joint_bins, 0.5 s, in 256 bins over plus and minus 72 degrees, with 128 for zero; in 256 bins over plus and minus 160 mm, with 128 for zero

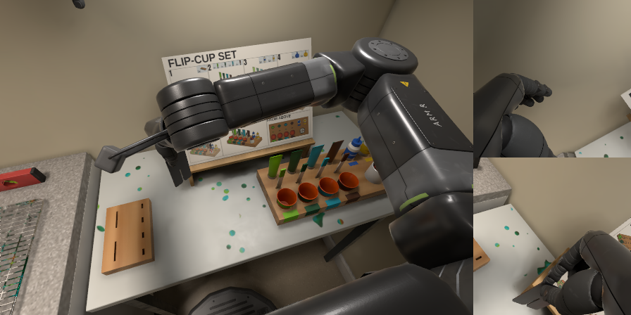R joints 93 23 -84 125 54 -87 80, 385 25 263, 7 3 -100, 93 37 8, 0, tips 15 41 124, 16 53 125, 6 45 63, -10 42 56, -22 42 51. L joints 106 12 -55 61 56 -105 38, 582 93 513, 0 0 -100, -100 0 0, 96, tips 15 12 123, 21 -106 124, 4 -106 125, -13 -107 122, -28 -104 102. Torso joints 350. Base. Head -17 50. Camera 71 -22 617, 61 -19 -77, -29 -96 0

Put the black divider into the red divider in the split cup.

128 151 129 147 129 107 153 0 128 128 128 128 128 128 128 128 128 128 128 128 128 128 128 128 128 128 128 128 128 128 255 128 128 128 128 128 128 128 128 128 128 128 128 128 128 128 129 128 128 128 128 128
